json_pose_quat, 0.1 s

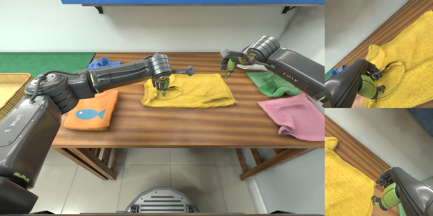R 631 -292 86, 15 0 -99, 99 0 15, 37, tips 15 21 124, 21 73 125, 5 73 125, -13 72 121, -28 75 109. L 561 -8 32, -3 0 -100, -100 -1 3, 22, tips 15 -28 125, 21 -65 125, 4 -65 125, -13 -66 122, -28 -68 109. Base. Head 0 52. Camera 99 -2 487, 62 0 -78, 0 -100 0
{"right": {"position": [0.631, -0.292, 0.086], "rotation": [0.053, 0.704, 0.707, 0.053], "gripper": 0.037, "thumb": [0.015, 0.021, 0.124], "index": [0.021, 0.073, 0.125], "middle": [0.005, 0.073, 0.125], "ring": [-0.013, 0.072, 0.121], "little": [-0.028, 0.075, 0.109]}, "left": {"position": [0.561, -0.008, 0.032], "rotation": [0.009, 0.711, -0.703, -0.009], "gripper": 0.022, "thumb": [0.015, -0.028, 0.125], "index": [0.021, -0.065, 0.125], "middle": [0.004, -0.065, 0.125], "ring": [-0.013, -0.066, 0.122], "little": [-0.028, -0.068, 0.109]}, "base": [0.000, 0.000, 0.000], "head": [-0.001, 0.899]}

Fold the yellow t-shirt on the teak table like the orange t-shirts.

{"right": {"thumb": [0.015, 0.020, 0.124], "ring": [-0.013, 0.073, 0.121]}, "left": {"position": [0.574, 0.009, 0.032], "rotation": [0.008, 0.711, -0.703, -0.009]}, "head": [0.001, 0.899]}
